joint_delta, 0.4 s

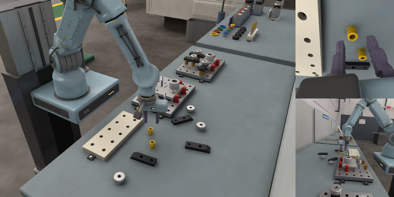R joints 19 35 21 122 -35 31 -98, 488 -25 64, 2 0 -100, 92 40 2, 33. Torso joints 503. Base. Camera 871 -672 667, -42 72 -56, 86 51 0

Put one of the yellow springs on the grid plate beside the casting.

R501522484496500482517500 B500500500
